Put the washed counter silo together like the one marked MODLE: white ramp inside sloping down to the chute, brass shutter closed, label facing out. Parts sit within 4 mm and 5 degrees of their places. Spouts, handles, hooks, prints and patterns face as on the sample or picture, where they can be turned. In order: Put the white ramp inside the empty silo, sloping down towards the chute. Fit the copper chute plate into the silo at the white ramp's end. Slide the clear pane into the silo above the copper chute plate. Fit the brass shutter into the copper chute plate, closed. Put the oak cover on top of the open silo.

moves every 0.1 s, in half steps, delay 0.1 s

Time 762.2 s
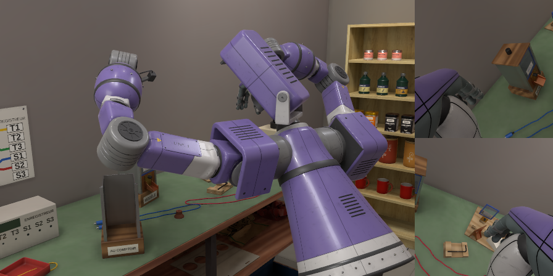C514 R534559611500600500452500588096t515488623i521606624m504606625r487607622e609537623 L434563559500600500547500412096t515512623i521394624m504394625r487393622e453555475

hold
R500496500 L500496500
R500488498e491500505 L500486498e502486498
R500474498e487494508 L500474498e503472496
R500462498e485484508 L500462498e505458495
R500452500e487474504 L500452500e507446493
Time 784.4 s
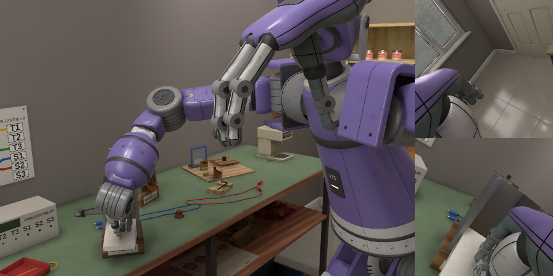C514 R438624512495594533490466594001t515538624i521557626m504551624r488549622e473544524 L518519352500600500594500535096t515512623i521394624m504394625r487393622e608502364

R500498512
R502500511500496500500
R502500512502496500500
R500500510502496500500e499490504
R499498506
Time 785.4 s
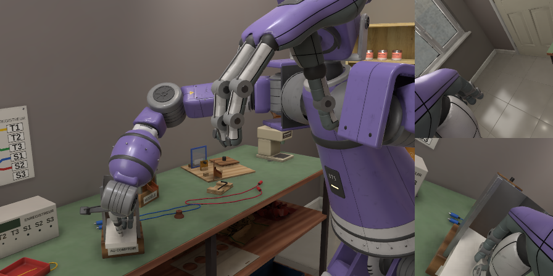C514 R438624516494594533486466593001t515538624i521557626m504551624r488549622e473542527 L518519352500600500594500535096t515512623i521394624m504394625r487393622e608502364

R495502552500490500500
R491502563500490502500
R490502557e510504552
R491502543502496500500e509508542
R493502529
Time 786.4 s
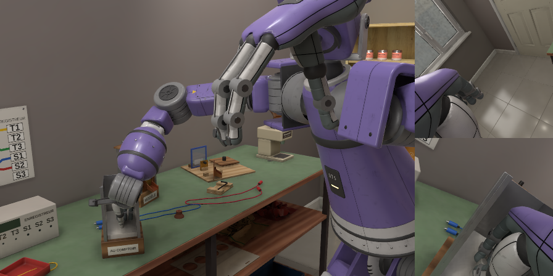C514 R435626534491594533480466592001t516538624i521557626m505551624r488549622e476543543 L518519352500600500594500535096t515512623i521394624m504394625r487393622e608502364

R500502502e500502500
hold
hold
R500500500
hold
hold
hold
R500498500
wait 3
R500500500t498511496i499487495m500496498
Rt499505499i499494498m500498499
Rt500499500i500501500m500501500
Rr500501500
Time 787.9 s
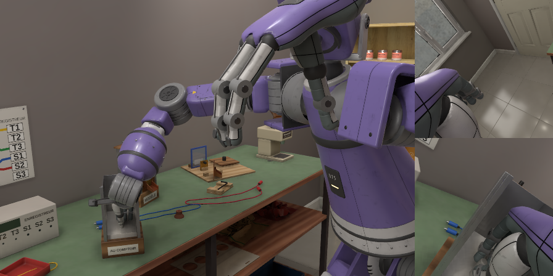C514 R435626534491594533480466592002t516537624i522558626m504552624r488549622e476544544 L518519352500600500594500535096t515512623i521394624m504394625r487393622e608502364

Rt500498500i500501500m500502500r500502500
Rt500498500i500501500m500503500r500503500
Rt499496500i499503499m500505500r500505500
Rt499489500i499510499m500512501r500513500
Rt499489500i499511499m500512500r500517500
Rt500493500i500507500m500512501r500513500
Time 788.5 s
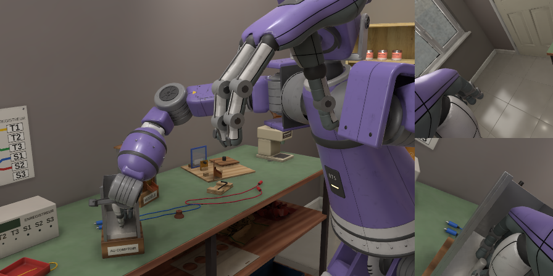C514 R435626534491594533480466592019t515529624i521565625m504561624r488559622e476544544 L518519352500600500594500535096t515512623i521394624m504394625r487393622e608502364

Rr500508500
Rm500503501
hold
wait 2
R500486498
R501464496498500500500
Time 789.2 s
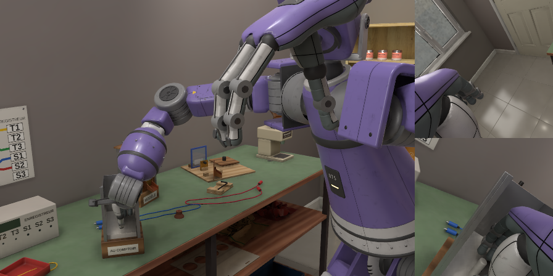C514 R435626534491594533480466592030t515524624i521570625m504569625r488570622e476544544 L518519352500600500594500535096t515512623i521394624m504394625r487393622e608502364

R506450475
R513452447
R519462424e487486455
R518472414e486492441
R519476412e487498435
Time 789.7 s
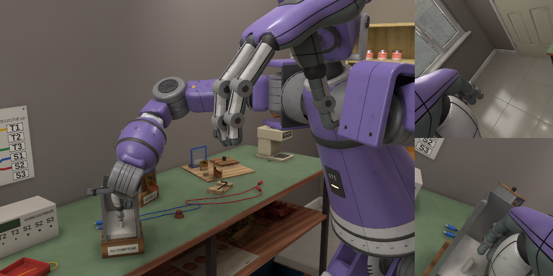C514 R438615522491594532480466592030t515524624i521570625m504569625r488570622e475539541 L518519352500600500594500535096t515512623i521394624m504394625r487393622e608502364

R517474412e489498433
R500452439e492470448
R477426482e498444486
R459408517e503436517
R453406537e507442532
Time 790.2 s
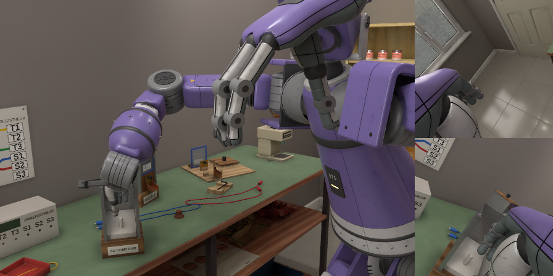C514 R437602508491594533480466592030t515524624i521570625m504569625r488570622e472533529 L518519352500600500594500535096t515512623i521394624m504394625r487393622e608502364

R457414537
R462426532
R469442525
R479460517
R490480511
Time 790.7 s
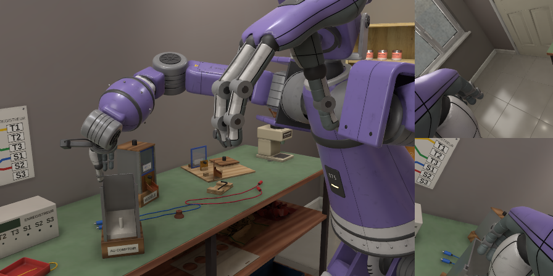C514 R427583516491594532480467592030t515524624i521570625m504569625r488570622e474521536 L518519352500600500594500535096t515512623i521394624m504394625r487393622e608502364

hold
R500498500
hold
hold
B499498500
B495493500
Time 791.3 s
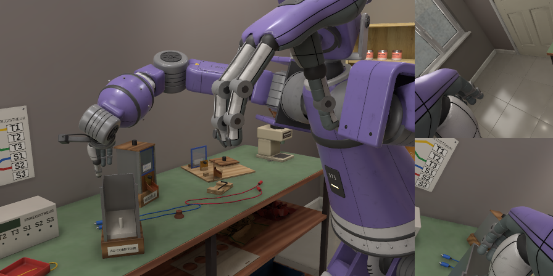C514 R427581517491594532480466592030t515524624i521570625m504569625r488570622e475520537 L518519352500600500594500535096t515512623i521394624m504394625r487393622e608502364

B490486499
B486479499
R501500506 B482474499
B480470499
B477466498
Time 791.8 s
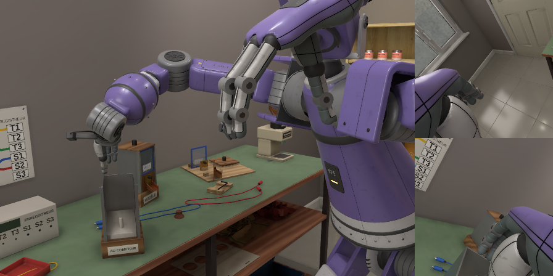C514 R429581526491594533480466592030t515524624i521570625m504569625r488570622e477520546 L520519361500600500594500535096t515512623i521394624m504394625r487393622e610502374

B475463498
B476464498
B476465499
B477467499
B479470499
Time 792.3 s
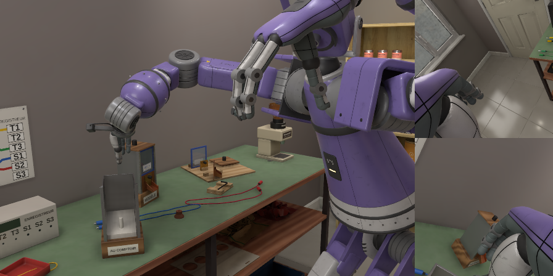C514 R434581549491594532481466592030t515524624i521570625m504569625r488570622e483520568 L524519383500600500594500534096t515512623i521394624m504394625r487393622e614502394

B483475499
B487480499
B491487499
B496494499
hold
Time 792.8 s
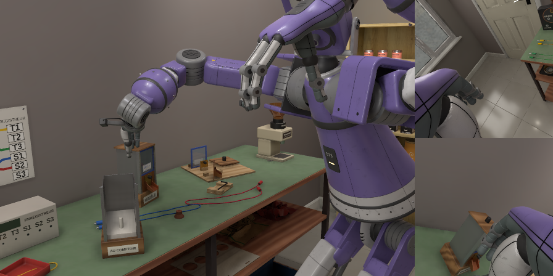C514 R438581564491594532481467592030t515524624i521570625m504569625r488570622e486520583 L527519398500600500594500534096t515512623i521394624m504394625r487393622e618502409

hold
hold
hold
hold
hold
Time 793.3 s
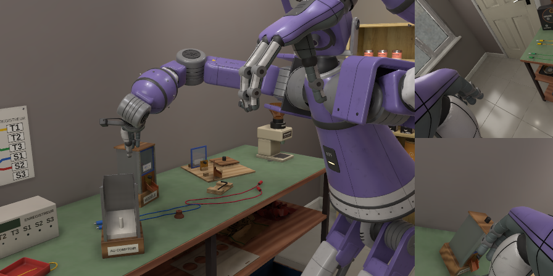C514 R438581564491594533481466592030t515524624i521570625m504569625r488570622e487520583 L527519398500600500594500534096t515512623i521394624m504394625r487393622e618502409

hold
R509504520500494498500
R521510544498488498500
R535516573496480497500
R544520588495474495500
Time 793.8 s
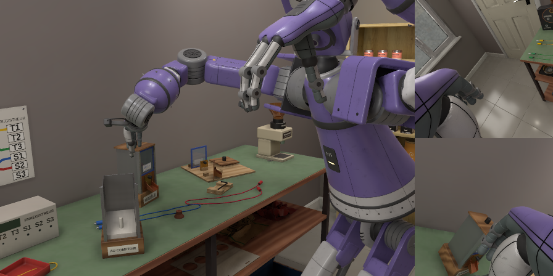C514 R440582568491594532477467591030t515524624i521570625m504569625r488570622e488520589 L527519397500600500594500534096t515512623i521394624m504394625r487393622e618502409

R551522596495472493500
R552524600495472493500e573512624
R550526600495472493500
R551526598495472493500e606550619
R553528598495472493500e627574612
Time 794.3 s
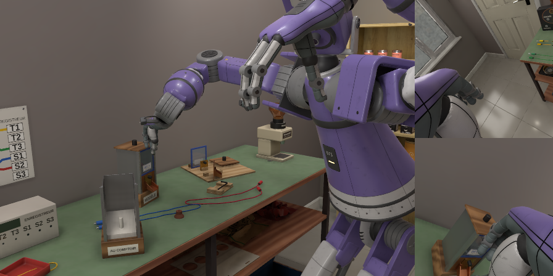C514 R452588592488596525454472584030t515524624i521570625m504569625r488570622e505523620 L527519398500600500594500534096t515512623i521394624m504394625r487393622e618501409

R552524600497470495500
R552522604497470495500e662570584
R552524604497472493500
R552524604497472493500
R552526602495472493500
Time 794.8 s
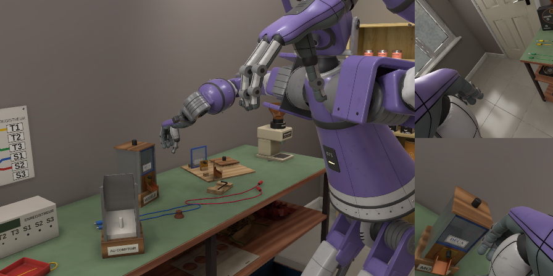C514 R466594617488598518432479570030t515524624i521570625m504569625r488570622e543540643 L527519398500600500594500534096t515512623i521394624m504394625r487393622e618502409

R552524600495472493500
R550524600495470495500e627512491
R550526602497470495500
R550524600497472495500
R552526602495470493500
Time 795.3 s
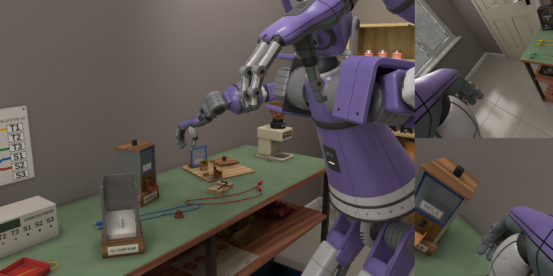C514 R479601643490599511415486550030t515524624i521570625m504569625r488570622e577545643 L527519398500600500594500534096t515512623i521394624m504394625r487393622e618502409

R551524598495470495500e536448494
R544520590497472495500e512456498
R542518586497474495500e500462500
R537516581497478495500e496492501
R537518581499478496500e502542498
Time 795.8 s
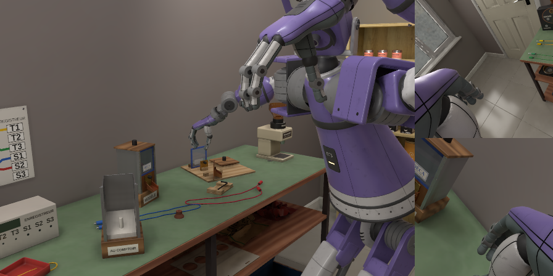C514 R492607667493600505404492528030t515524624i521570625m504569625r488570622e585533642 L527519398500600500594500534096t515512623i521394624m504394625r487393622e618502409

R539522580497476495500e501574496
R540532578497474495500
R536542573497476495500
R529554558498482498500
R518560536500488498500
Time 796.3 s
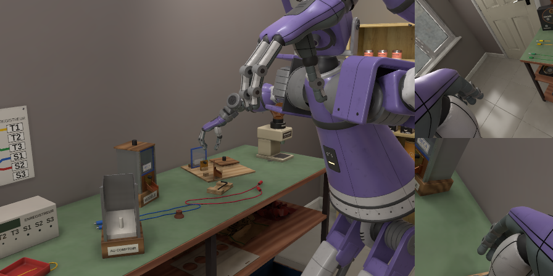C514 R502614688496600501400496508030t515524624i521570625m504569625r488570622e582548642 L527519398500600500594500534096t515512623i521394624m504394625r487393622e618502409

R509554518
R503538507
R502520502
R502508500
R500502500
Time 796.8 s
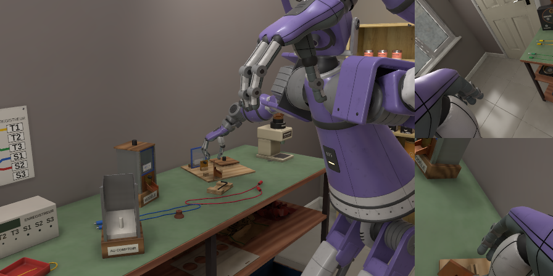C514 R504625693497600500400497503030t515524624i521570625m504569625r488570622e576556641 L527519398500600500594500534096t515512623i521394624m504394625r487393622e618502409

hold
R500502500t500503500i500497500m500498500r500497500
R500512500t500505500i500495500m500496500r500494500
R500526500498500500500i500495500m500496500
R500536500t500504500i500495500m500496500r500494500
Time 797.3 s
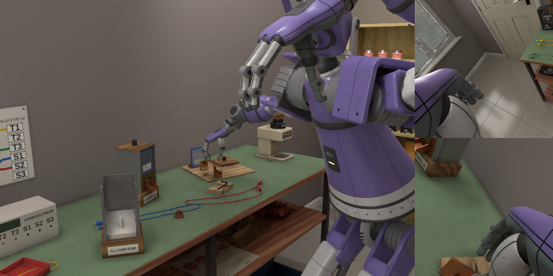C514 R504627692497600500400497503024t516528624i521566625m504566625r488566622e575557641 L527519398500600500594500534096t515512623i521394624m504394625r487393622e618502409

R500538500t499504500i500495500m500496500r500494500
R500532500i500495500m500496500r500494500
R500520500t500503500i500494500m500496500r500494500
R500510500t500504500i500494500m500496500r500494500
Rt500504500i500494500m500496500r500494500
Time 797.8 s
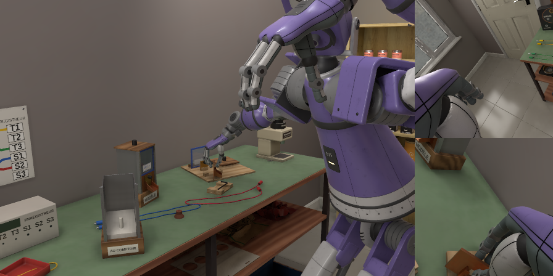C514 R504634692497600500400497503012t515533624i521558626m504560625r487557622e571562640 L527519398500600500594500534096t515512623i521394624m504394625r487393622e618502409

Rt500504500i500494500m500496500r500495500
Rt500504500i500495499m500495500
Rt500504500i500496499m500495500r500498499
Rt500499500i500498499m500495500
Rt500506498i499496498m500500499r500498499
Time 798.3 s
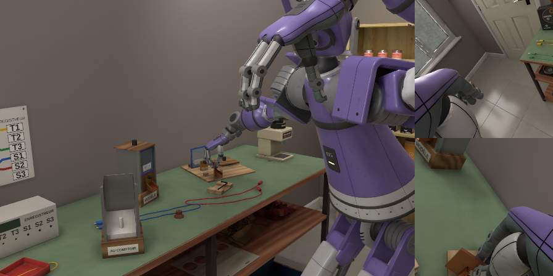C514 R504635692497600500400497503002t515536625i522552626m504553625r487552622e571562640 L527519398500600500594500534096t515512623i521394624m504394625r487393622e618502409

Rt502517494i499490496m500498498
Rt503528488i498485494m500495497r501497499
R500498500t504529486i498483492m500494497r501496498
R500494500t503528487i499482492m500494497r501495498
R500488500i500480491
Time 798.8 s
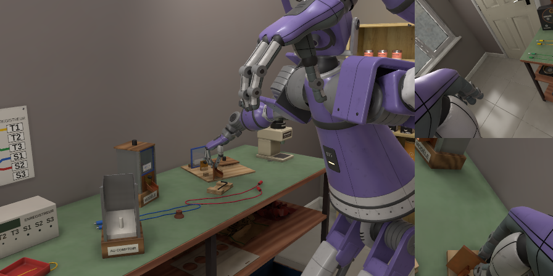C514 R504635692497600500400497503000t515539624i521552626m504552624r488550621e571562640 L527519398500600500594500534096t515512623i521394624m504394625r487393622e618502409

R500480500i498481491m501494497
R500470500i499480491
R500464500
R500462500
R500476500
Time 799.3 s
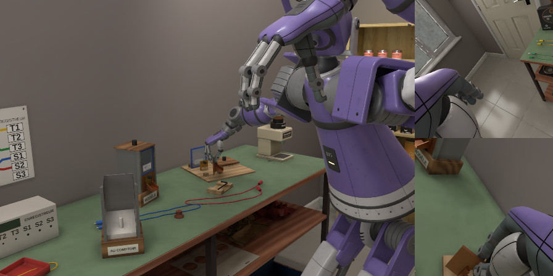C514 R504628692497600500400497503000t516539624i521552626m505551624r488550621e574559641 L527519398500600500594500534096t515512623i521394624m504394625r487393622e618502409

hold
R500498500
R500498500
R500498498
R493490483500504500500
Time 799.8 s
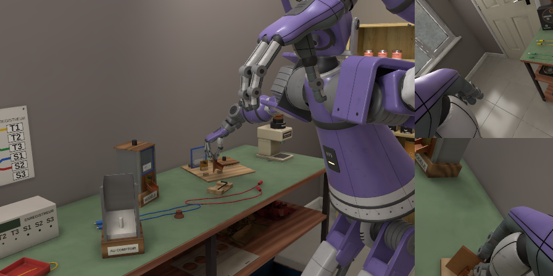C514 R504626692497600500400497503000t516539624i521552626m505551624r488550621e575557641 L527519398500600500594500534096t515512623i521394624m504394625r487393622e618502409

R484480461500510500500
R472468437500514500500
R465460417500518500500
R461456406500520502500e525420508
R460456400498522502500e507412509
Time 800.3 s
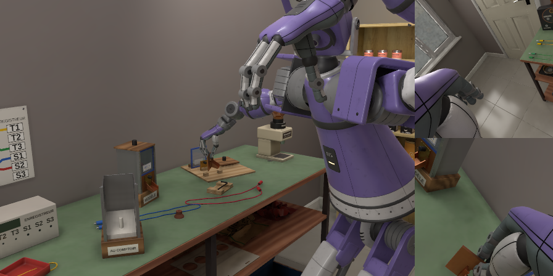C514 R499619679498600501401498514000t516539624i521552626m505551624r488550621e583548642 L527519398500600500594500534096t515512623i521394624m504394625r487393622e618502409

R458456398496520501500e493418507
R457456395496520501500e489452504
R456456397496522501500e500498500
R458452402497524504500
R459454404498522502500
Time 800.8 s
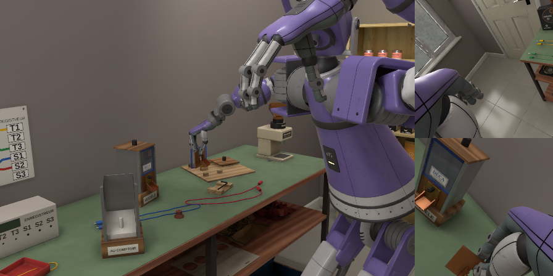C514 R488608652496600499405497532000t516539624i521552626m505551624r488550621e583534643 L527519398500600500594500534096t515512623i521394624m504394625r487393622e618502409

R459454406500522502500
R459456406500522502500
R458456402498522502500e433514511
R458458402498522502500e412514508
R458460400498522502500
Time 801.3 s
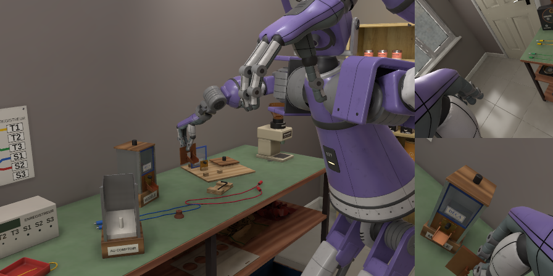C514 R477597628494600499414496550000t516539624i521552626m505551624r488550621e573539645 L527519398500600500594500534096t515512623i521394624m504394625r487393622e618502409

R460464400498520500500
R458464398498520500500
R458468400500520500500
R458470400500522502500
R456472397500522502500t501527487
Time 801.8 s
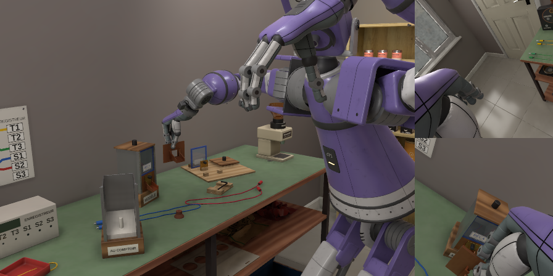C514 R466588602493600500424495565000t516539624i521552626m505551624r488550621e542537643 L527519398500600500594500534096t515512623i521394624m504394625r487393622e618502409

R456472397500522502500
R458476398500520500500e377468421
R459476396498520500500e388466408
R457476395500520502500e400470404
R457480395500520502500e409478391
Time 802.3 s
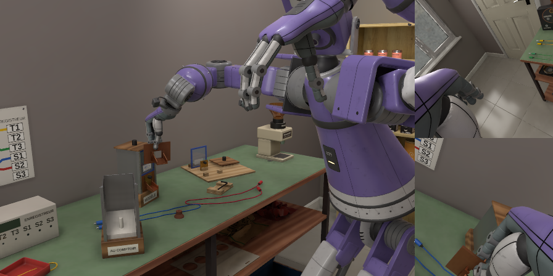C514 R455581575492600500438495579000t515539624i521552626m505551624r488550621e510530625 L527519398500600500594500534096t515512623i521394624m504394625r487393622e618502409

R457478395500520502500e423472390
R457474395498520502500e437456382
R459476396500520502500e450444376
R458478398500520502500e463440370
R457476395500520502500e472454366
